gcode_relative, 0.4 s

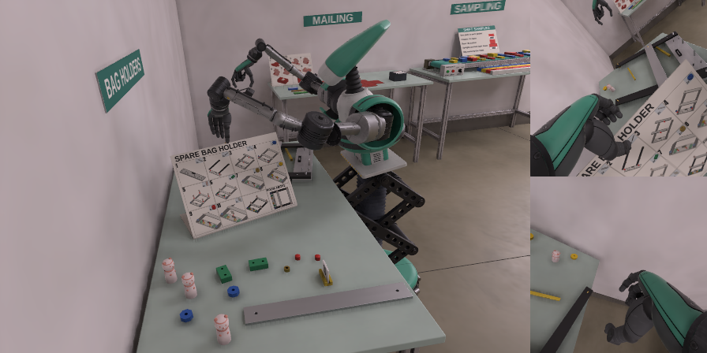R 477 -513 347, 0 0 -100, 96 -27 0, 44, tips 14 6 121, 15 86 121, 6 44 74, -10 40 66, -22 40 59. L 597 130 295, 1 0 -100, -8 100 0, 44, tips 15 -17 125, 21 -76 125, 4 -76 125, -12 -77 122, -27 -79 109. Base. Camera 601 1398 717, -10 -90 -43, -99 14 -7

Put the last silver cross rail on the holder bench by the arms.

T1 G91 G1 X0.6 Y71.4 Z-6.6 A0.0 B0.0 C-0.6 S33.6
T1 M100 (thumb) 0.7 6.6 1.0
T1 M100 (index) 0.2 -5.3 3.4
T1 M100 (middle) 0.0 0.0 -1.5
T1 M100 (ring) 0.0 0.0 -1.5
T1 M100 (little) 0.7 -0.9 0.6
T2 G91 G1 X-20.9 Y68.2 Z10.8 A3.0 B0.1 C0.0 S43.9
